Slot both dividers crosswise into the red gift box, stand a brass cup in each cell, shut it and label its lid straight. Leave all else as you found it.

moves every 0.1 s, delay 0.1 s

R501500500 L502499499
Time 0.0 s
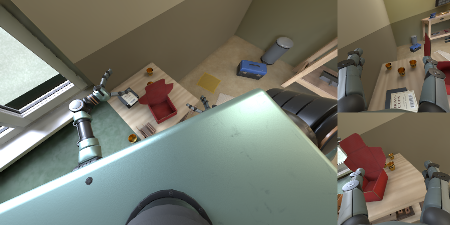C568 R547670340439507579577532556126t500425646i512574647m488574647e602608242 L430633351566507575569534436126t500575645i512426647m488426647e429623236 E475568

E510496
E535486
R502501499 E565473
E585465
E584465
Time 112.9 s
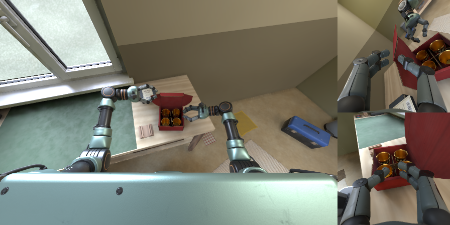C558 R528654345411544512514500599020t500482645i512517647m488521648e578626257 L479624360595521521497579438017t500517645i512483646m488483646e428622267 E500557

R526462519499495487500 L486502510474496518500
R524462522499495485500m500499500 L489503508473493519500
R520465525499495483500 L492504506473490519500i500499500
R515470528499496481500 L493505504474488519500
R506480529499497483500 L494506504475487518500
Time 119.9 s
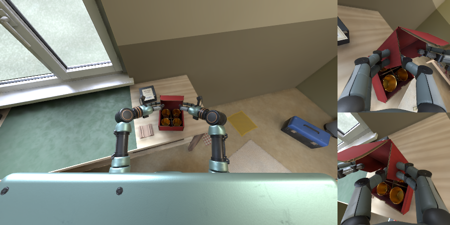C558 R522642350446548569584540538011t500485645i512514647m488512646e552630229 L487642351567541562574453452014t500516646i512485647m488484646e453630233 E500557

R500514487515500500500t500501499m500499500 L504514486515500500500t500495498
R500514488515500500500i500496499 L503514487515500500500m500502499
R500514488515500499500t500502499m500500501 L503514488515500500500t500492497i500507497m500505498
R500515489515501499500t500505498i500494498m500498499 L503515489515500501500
R499516490515501499500t500505499i500495498 L503516489515499501500t500492497i500508497m500506498
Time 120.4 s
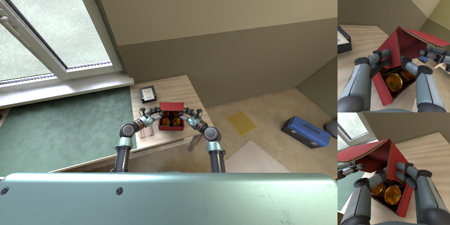C558 R522648344447527580584528546010t500486645i512513647m488513646e552627216 L487648344565522573575469442012t500514645i512485647m488484646e453629221 E500557

R499517490516501499500t500504499m500497499 L503517490515499501500t500492497m500507498
R500517491515501499500i500495498 L503517491515499501500t500492497i500509497
R501517492514501498500i500493498m500496499 L502516491514499501500
R501515493513501497500m500495499 L501514492512499503500t500492497i500510496m500509497
R503513495511501495500t500503499i500493498m500494498 L500512494511498505500i500511496m500511497
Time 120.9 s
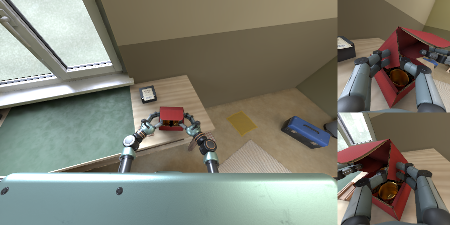C558 R522655340450507586586514549007t500488644i512513646m488512646e552627213 L487655340562505578578486439008t500510644i512485647m488484646e453628217 E500557

R504510496509501494500t500504499 L500510495509498505500t500493497i500511496m500512496
R503507496506501495500t500505498i500493497m500494497 L500507496506499504500t500493497i500511496
R502504498504501497500t500506498i500493497m500494497 L500504497503499503500t500491496i500511496m500511496
R501503499502500498500t500506498i500492497m500493497 L500502498502500502500
Rt500507498m500493498 Lt500490496
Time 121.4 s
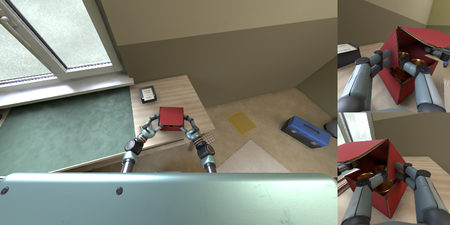C558 R523659338452498588588500548003t500490644i512509646m488510645e553627214 L486659338558499581581500442004t500509643i512488646m488487646e452628217 E500557

R500501499t500508497
Ri500492497m500492497
Rt500508496m500492497 Lt500492497i500508498m500507498
Rt500505498i500494498m500494498 Lt500498499i500503499m500502499
Rt500503499i500495499m500496499 Lt500501500i500499500m500499500
Rt500502499i500497499m500497499 Lt500502500i500498500m500498500
Rt500501500m500498499 Lt500503500i500496500m500497500
Rt500501500i500498499 Lt500504500i500496500m500496500
Rt500500501 Lt500507500i500495500m500494500
Ri500499500 Lt500507501m500496501
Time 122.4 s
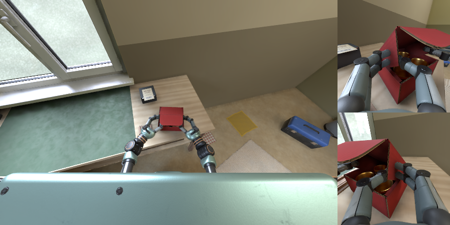C558 R523659338452498588588499548004t500489645i512510646m488510645e553627214 L486659338559498581581501441012t500513644i512484646m488484646e452628217 E500557

Rm500498500 Lt500506501m500498501
Rt500500499
hold
L500498496
Ri500499500m500499500 L499496492
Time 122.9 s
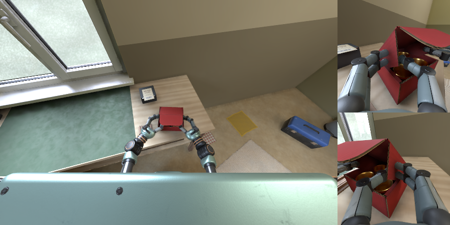C558 R523659338452498588588499548005t500488645i512510646m488510646e553627214 L486659338559498581581501441021t500519645i512481646m488481647e452628217 E500557

L497494486
L493492483500502500500t500505501i500495501m500496500
L485490487501506500500t500513501i500488501m500488500
L476490493502510501500t500512500
Rt500501500 L466490501503516501500i500492500
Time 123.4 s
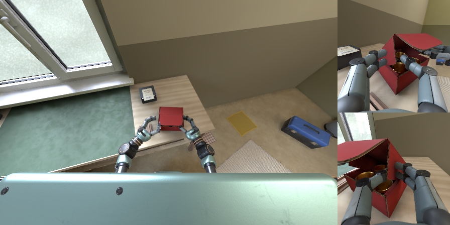C558 R523659338452498588588499548005t500488645i512510647m488510646e553627214 L479655332566498575575502434039t500529646i512473647m488473647e442627212 E500557

L460490507504520500500
L460490509504522501500
L466489508503522503500
L480487506501521505500
L494486504500520506500
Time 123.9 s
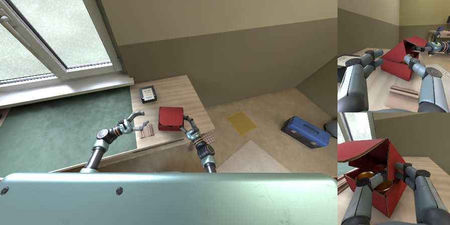C558 R524659338452499588588499548005t500488645i512510647m488510646e554627214 L461649335590498544544508411046t500532645i512469647m488469647e415626232 E500557

L510486502499519509500
L523486501498518511500
L533485500497517513500
L539486500496515514500
L544488501495512515500
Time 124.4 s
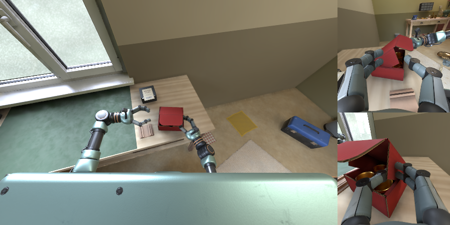C558 R524659338452498588588499548005t500488645i512510647m488510646e554627213 L473642335597519512511509401046t500532645i512469647m488469647e421626247 E500557

L548489501494510516500
L549491501494507516500
L548494502494505516500
L537502501496503512500
L526508499497502507500
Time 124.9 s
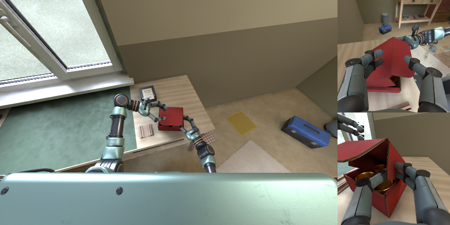C558 R523659338452498588588499548005t500488645i512510647m488510646e553627213 L496639336590543498498500400046t500532645i512469647m488469647e442627257 E500557

L514510498
L507508499
hold
L502501499
hold
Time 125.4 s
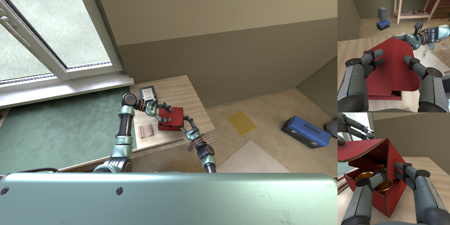C558 R523659338452498588588499548005t500488645i512510647m488510646e553627213 L501643336588547496497498400046t500532645i512469647m488469647e451627259 E500557

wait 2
Lm500501500
Rt500499500i500501500m500501500
Rt500497500i500503500m500503500
Rt500496500i500504500m500504500
Rt500495500i500505500m500505500
Rt500495500i500507500m500506500
Rt500496500
Rm500504501
